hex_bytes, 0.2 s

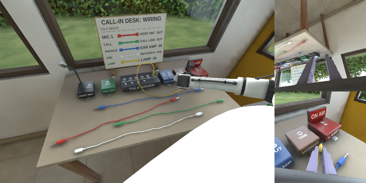R 340 497 573, 47 57 67, 80 4 -60, 12. L -490 339 17, 13 57 81, -99 0 16, 32. Base. Head -33 46. Camera 533, 0 72 69, 100 0 0

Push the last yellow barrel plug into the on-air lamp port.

8EE8776FB83E7AF9D3FFF800800800800800800BF4800800800800800
